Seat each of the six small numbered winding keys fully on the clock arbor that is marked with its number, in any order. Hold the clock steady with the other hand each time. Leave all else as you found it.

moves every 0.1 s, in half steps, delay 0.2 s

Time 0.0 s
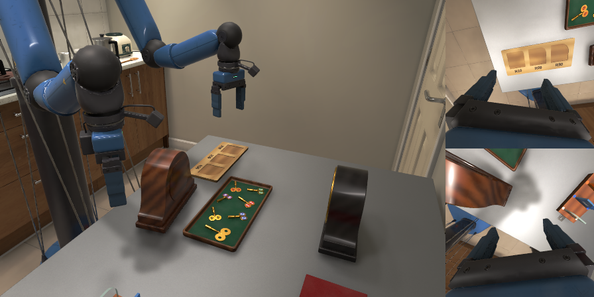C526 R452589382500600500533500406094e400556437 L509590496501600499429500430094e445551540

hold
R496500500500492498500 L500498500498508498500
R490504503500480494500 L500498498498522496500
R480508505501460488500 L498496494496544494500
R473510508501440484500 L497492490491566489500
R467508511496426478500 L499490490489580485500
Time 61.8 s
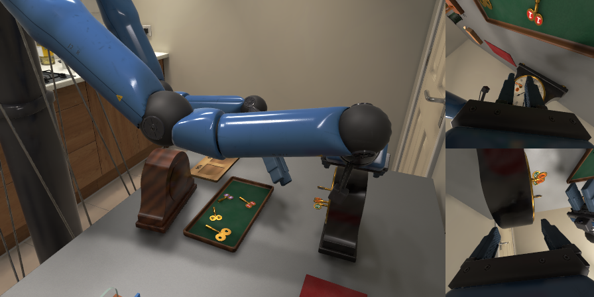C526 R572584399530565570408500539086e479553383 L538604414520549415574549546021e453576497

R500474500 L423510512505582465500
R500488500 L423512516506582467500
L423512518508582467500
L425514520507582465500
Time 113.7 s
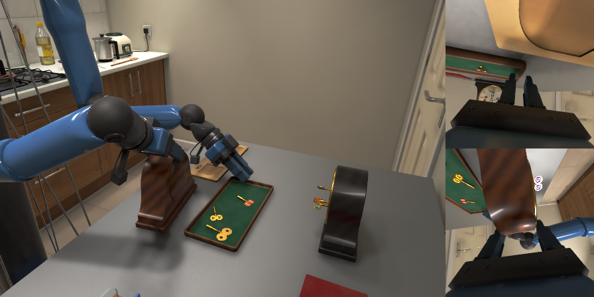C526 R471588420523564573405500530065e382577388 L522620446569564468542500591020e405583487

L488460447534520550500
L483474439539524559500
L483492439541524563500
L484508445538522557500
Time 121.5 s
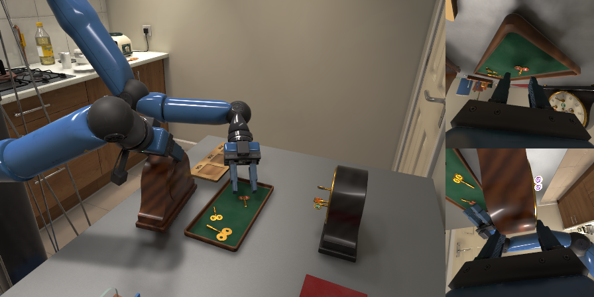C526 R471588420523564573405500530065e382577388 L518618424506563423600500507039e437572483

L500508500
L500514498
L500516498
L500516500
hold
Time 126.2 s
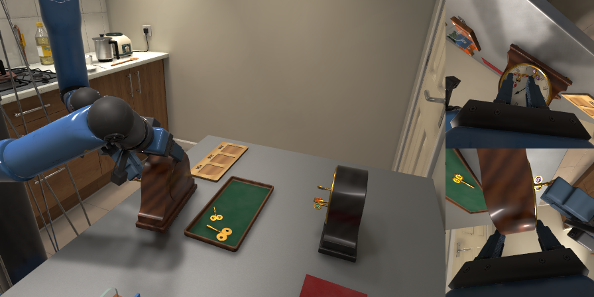C526 R471588420523564573405500530065e382577388 L454602416560564452525542587029e380580513

hold
L502500500
L504502500
L506502498
L506500498
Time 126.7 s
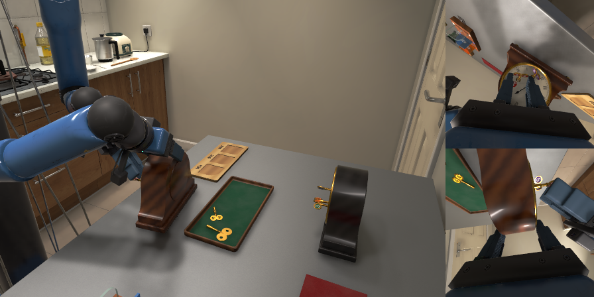C526 R471588420523564573405500530065e382577388 L454602416560564452525542587029e380580513

L506500500
L504500500
hold
hold
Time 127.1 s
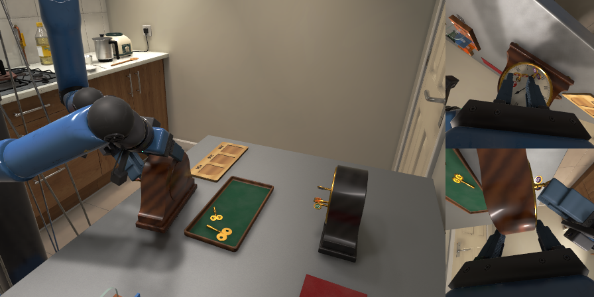C526 R471588420523564573405500530065e382577388 L455602416560564452525542587029e380581512

L502500500
L504500498
L508500497
L510500497
L510500497
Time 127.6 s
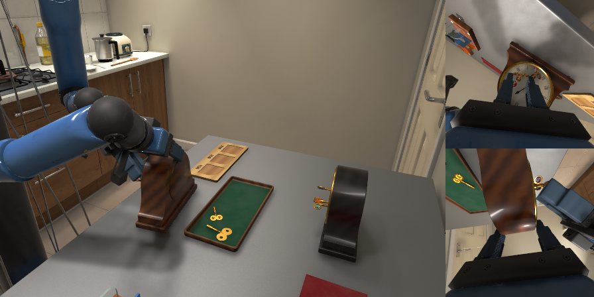C526 R471588420523564573405500530065e382577388 L456602416560564452525541587029e380581511

L510500497
L510500497
hold
L504498498
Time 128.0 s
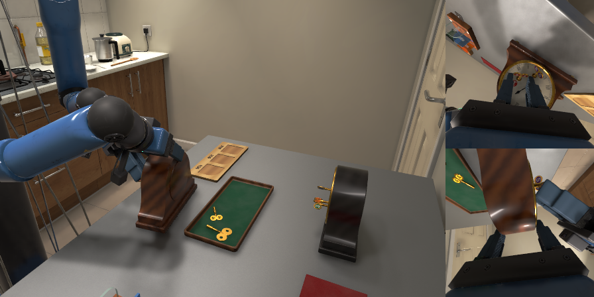C526 R471588420523564573405500530065e382577388 L458602415560564452526542587029e381581510

hold
L504500498
L504500498498500498500
hold
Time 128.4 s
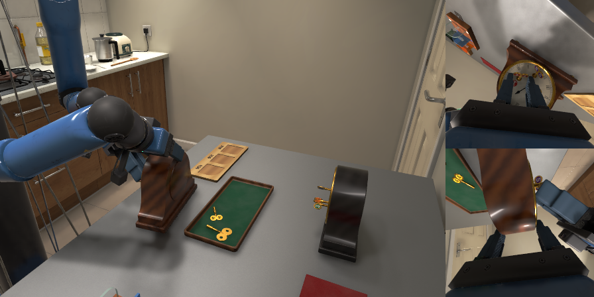C526 R471588420523564573405500530065e382577388 L458602415560564452525541587029e381581509

hold
L504500498500500500510
L504500498500500500508
hold
hold
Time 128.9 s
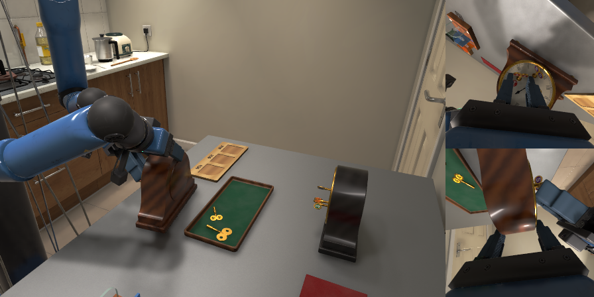C526 R471588420523564573405500530065e382577388 L458602415560564452525542587029e381581509

hold
L502500500
R500504500500500502521
hold
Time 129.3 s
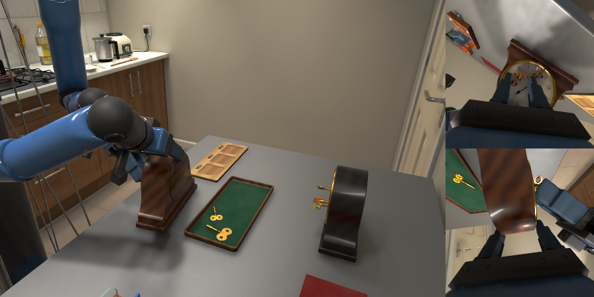C526 R471588420523564573405500530065e382577388 L458602415560564452525542587037e381581509

hold
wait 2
R500502500500500500500
hold
hold
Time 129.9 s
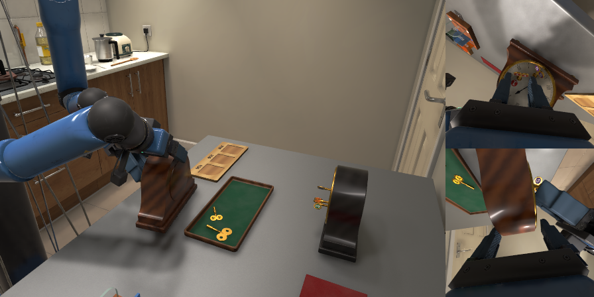C526 R470589420523565573405500530086e382577388 L458602415560564452525542587037e381581509

L500500500
L492500503
R500498500 L482500505
R500490500 L469498510
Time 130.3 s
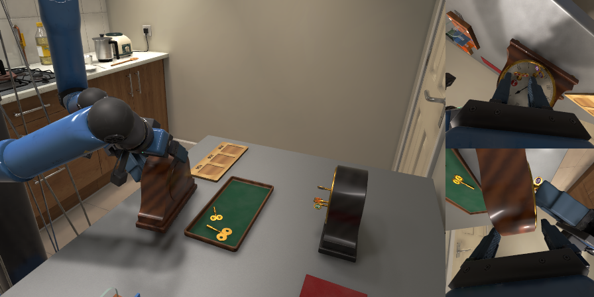C526 R470589419523565573405500530086e382577388 L458602415560564452525542587037e381581509

R500478500 L459494517500498500500
R498460500 L468480526498492504500
R498448496 L488462533497484508500
R492456479 L519440539497476514500
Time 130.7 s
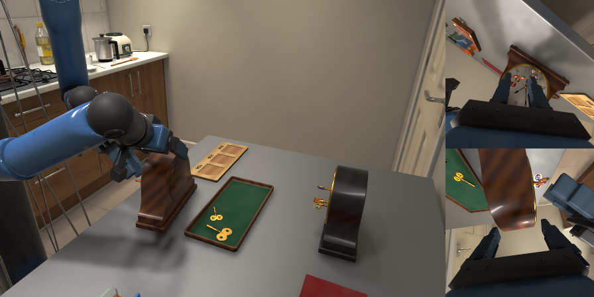C526 R470586419523565573405500530086e383576388 L451601418560564453524542587037e380580515

R487468459 L547426543497468518484
R479486437 L567426539496462522500
R474502426 L581438532494456525500
R477508440 L594462517494452527500
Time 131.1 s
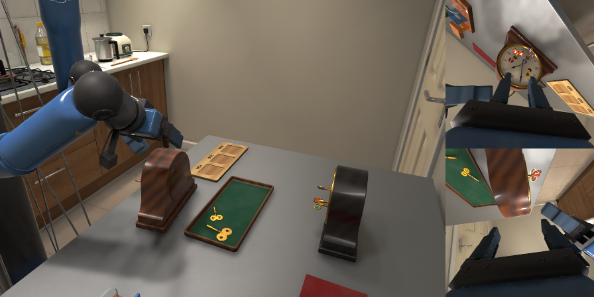C526 R468577413523565573405500530086e385575386 L457588427561570463501546589037e380581511

R485506461 L604484502494448531500
R495502482 L608504492492444533500
R500502496 L603518484492442533500
L587534477493440535500
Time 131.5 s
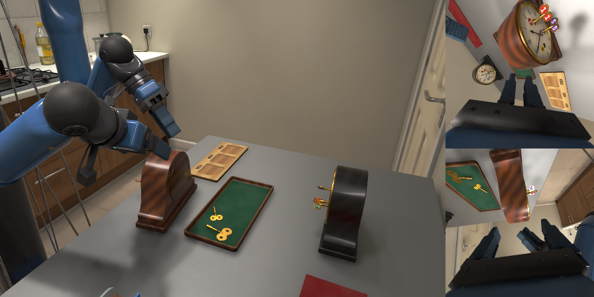C526 R464578401523564573405500530086e382576381 L478581429555581481458547578021e397584486

L564546471493436537500
R498498500 L542560467491430539500
L527570460489428539500
L519576456491434537500
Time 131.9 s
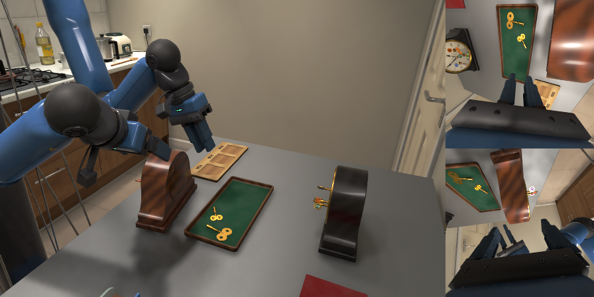C526 R464578401523565573405500530086e382576381 L495590424535594498417532545021e419577469

L515578457491440535500
L509576461492450527500
L506568469494464521500
L500552480495480512500
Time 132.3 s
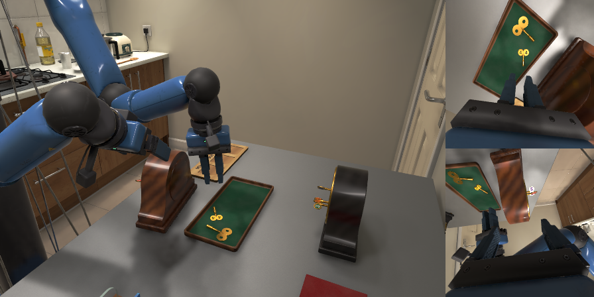C526 R464578401523565573405500530086e382576381 L499607415508600502400508497021e432569461

L499536490496492504500
L500522496
L500512500
hold
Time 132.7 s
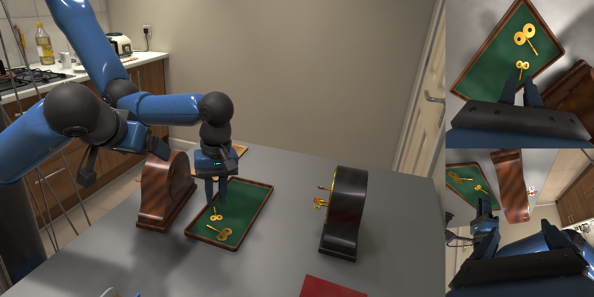C526 R464578401523565573405500530086e382576381 L500617411499600500401499483021e436566458

hold
hold
L498496500498512500500
L500490498496530498500
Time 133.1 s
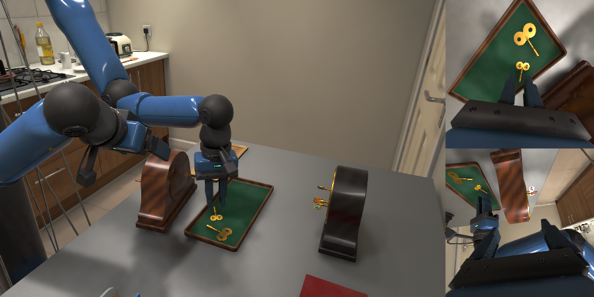C526 R464578401523565573405500530086e382576381 L500618411500600500401500483021e436566458

L500484498494552496500
L500478500492572497500
L502476500490584495500
L502478498489588493500
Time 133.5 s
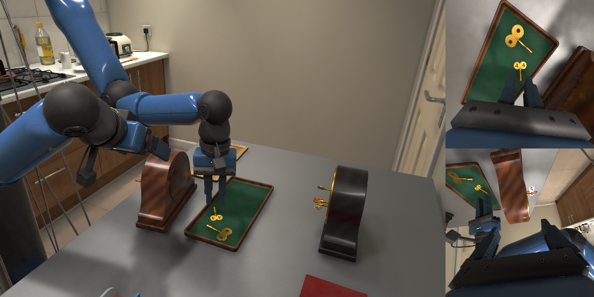C526 R464578401523565573405500530086e382576381 L500616411501600496401501514021e435567459

L500484498491588489500
L500488496489590487500
L500492498491590487500
L500492498491588485500
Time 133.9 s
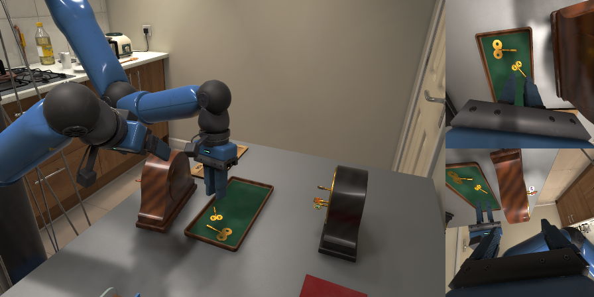C526 R464578401523565573405500530086e382576381 L500612410502599488431510572021e434569462

L500494498491588483500
L500494498492588479500
L500492498492588477500
L500494498492588477500
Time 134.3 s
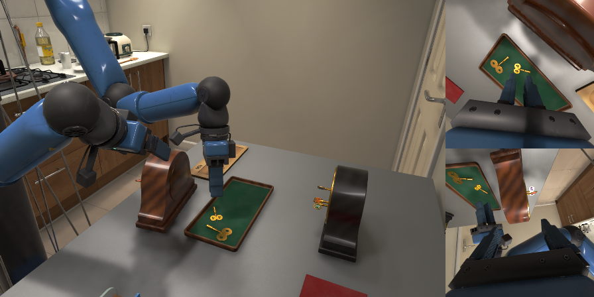C526 R464578401523565573405500530086e382576381 L500610410503598479494521598021e433570464

L500498500492588475500
L500500500494586470500
L500506498494586468500
L498512498494582468500
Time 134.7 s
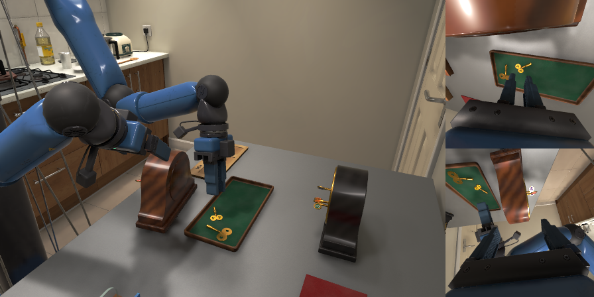C526 R464578401523565573405500530086e382576381 L500609410505595470560521577021e431572467

L498516500496570472500
L498520500498558476500
L498524500497536484500
L500526500497516492500
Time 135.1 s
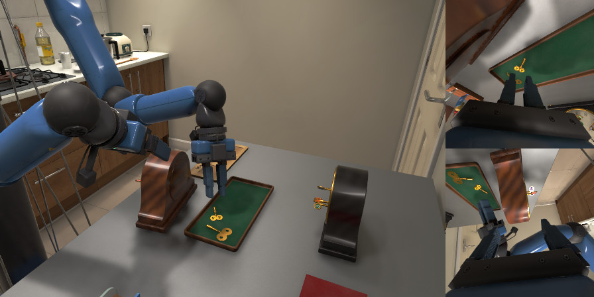C526 R464578401523565573405500530086e382576381 L500611409506593464593507535021e429574470

L500518500500506498500
L500510500
L500504500
hold
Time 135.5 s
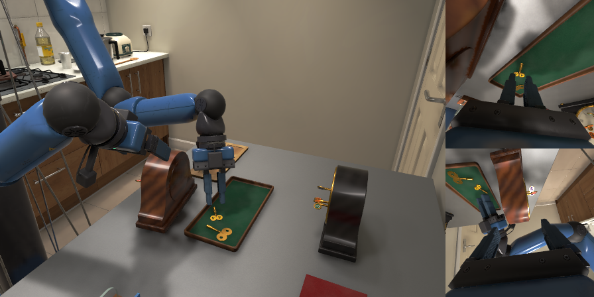C526 R464578401523565573405500530086e382576381 L500617409506592462598500517021e427575471

hold
hold
L500504502516500503494
L498508504535500505500
L498510504547500509500
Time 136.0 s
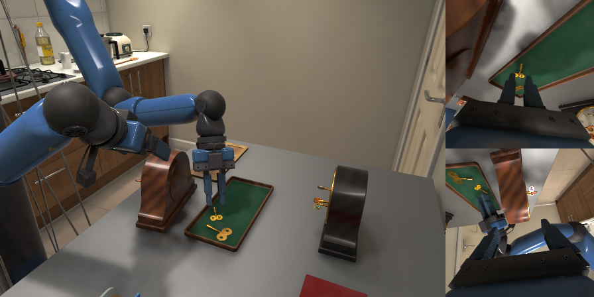C526 R464578401523565573405500530086e382576381 L500618410506593463598500518021e427575471

L498516504551500510500
L500520502536500505500
L500522502516500503500
L498518504
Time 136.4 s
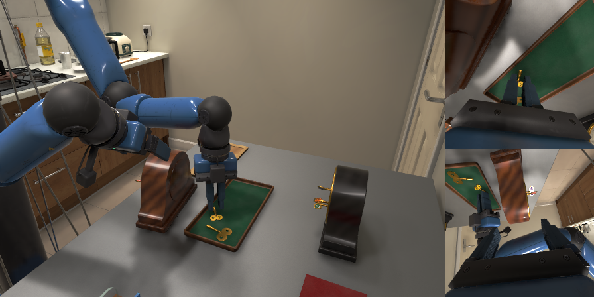C526 R464578401523565573405500530086e382576381 L500621410500600496598501518015e434568461

L498512502500500500485
L498508500
hold
hold
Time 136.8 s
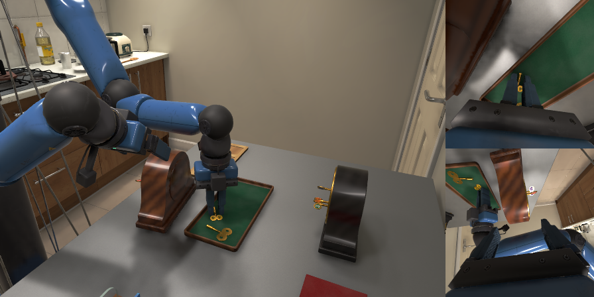C526 R464578401523565573405500530086e382576381 L500624410500600500598500518015e436566458

hold
hold
L500506502
L500498502
L504490502
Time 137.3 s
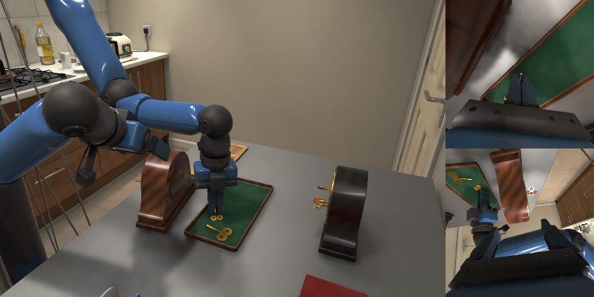C526 R464578401523565573405500530086e382576381 L500624410500600500598500518006e436566458

L520484502500496500500
L536482503500486500500
L538488503500458500500
L532494502500430500500
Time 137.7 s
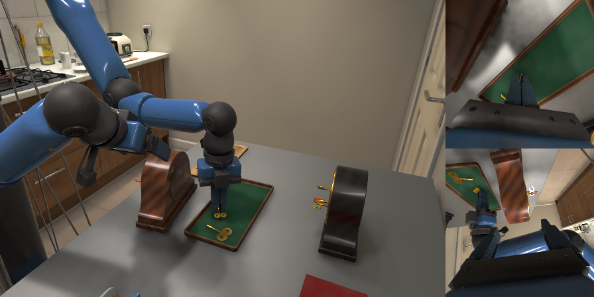C526 R464578401523565573405500530086e382576381 L503622411499600500598500520006e437565458

L522498500500412498500
L514498499500404498500
L512500497500402500500
L512498495500400500500
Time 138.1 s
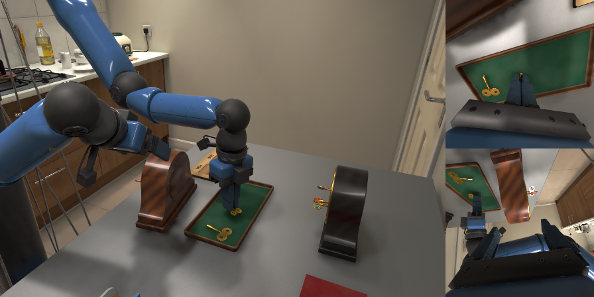C526 R464578401523565573405500530086e382576381 L509621411500600500572500569006e443561456

L514498493500400500500
L512500493500400500500
L510500493500400500500
L508498493500400500500
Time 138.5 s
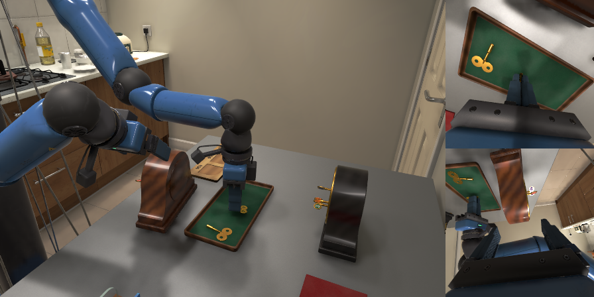C526 R464578401523565573405500530086e382576381 L512621410500600500504500600006e445558455

L504498494500400500500
L504498494500400500500
L504500494500404500500
L504502496500412500500
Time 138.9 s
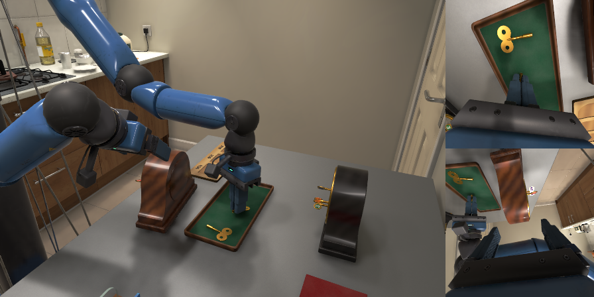C526 R464578401523565573405500530086e382576381 L513621409500600500433500574006e447555453

L504510498500438500500
L502516500500466498500
L500516500500486498500
L500512500500496500510
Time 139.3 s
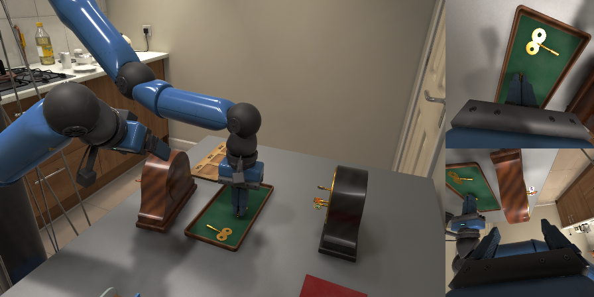C526 R464578401523565573405500530086e382576381 L514622408499600500404500528006e449554452

L500506500
hold
hold
hold
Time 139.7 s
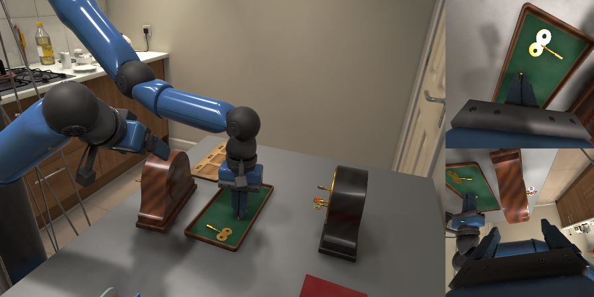C526 R464578401523565573405500530086e382576381 L514624408500600500403500523006e449553452

hold
hold
L498498500500504500500
L498488500498508502500
L498472500492524503500
